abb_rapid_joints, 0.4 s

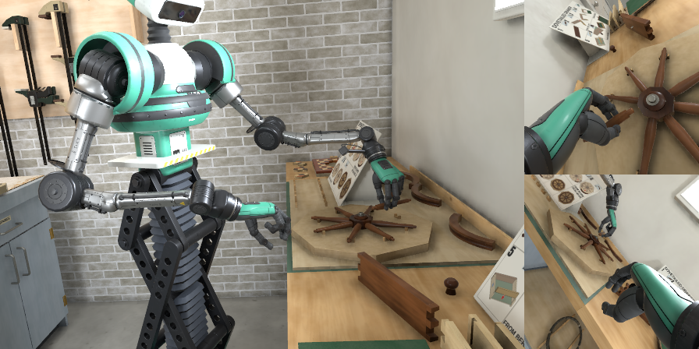R joints -22 22 -11 118 50 -38 -50, 368 -102 946, 36 20 -91, 58 71 39, 26, tips 15 26 124, 24 67 125, 6 67 125, -10 40 66, -21 39 60. L joints 30 20 -6 62 50 -67 -56, 571 272 937, 3 2 -100, -70 71 -1, 15, tips 15 -31 124, 23 -62 126, 7 -61 125, -10 -42 60, -21 -40 54. Torso joints 446. Base. Camera 775 -974 1344, -43 87 -23, 90 43 -7
T_ROB_R: MoveAbsJ [-22.2,22.1,-10.7,117.9,50.1,-37.8,-49.7], vmax, fine, tool0;
T_ROB_R: g_MoveTo 26.2;
T_ROB_R: Set_thumb [14.7,26.1,124.1];
T_ROB_R: Set_index [23.7,67.3,125.3];
T_ROB_R: Set_middle [6.4,67.4,124.9];
T_ROB_R: Set_ring [-10.0,40.2,66.5];
T_ROB_R: Set_little [-21.4,39.1,59.9];
T_ROB_L: MoveAbsJ [30.2,20.3,-6.3,62.1,49.7,-66.8,-55.9], vmax, fine, tool0;
T_ROB_L: g_MoveTo 14.9;
T_ROB_L: Set_thumb [15.0,-31.4,123.8];
T_ROB_L: Set_index [23.4,-61.5,125.9];
T_ROB_L: Set_middle [6.6,-61.1,124.8];
T_ROB_L: Set_ring [-10.3,-41.7,59.6];
T_ROB_L: Set_little [-21.3,-40.2,54.0];
Set_torso [446.2];
Set_base [0.0,0.0,0.0];

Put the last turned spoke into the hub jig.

T_ROB_R: MoveAbsJ [-22.1,22.2,-10.7,117.9,50.2,-37.9,-49.7], vmax, fine, tool0;
T_ROB_R: g_MoveTo 26.1;
T_ROB_R: Set_thumb [14.6,26.6,124.2];
T_ROB_R: Set_index [23.7,67.5,125.1];
T_ROB_R: Set_middle [6.5,67.5,124.9];
T_ROB_R: Set_ring [-10.1,40.5,65.8];
T_ROB_R: Set_little [-20.9,39.1,59.7];
T_ROB_L: MoveAbsJ [32.5,19.2,-7.0,56.1,49.6,-65.2,-57.8], vmax, fine, tool0;
T_ROB_L: g_MoveTo 0.0;
T_ROB_L: Set_thumb [15.8,-36.7,122.5];
T_ROB_L: Set_index [22.8,-57.4,124.8];
T_ROB_L: Set_middle [6.5,-59.3,124.2];
T_ROB_L: Set_ring [-10.6,-42.0,59.3];
T_ROB_L: Set_little [-20.8,-40.2,53.9];
Set_base [0.0,-0.2,0.0];
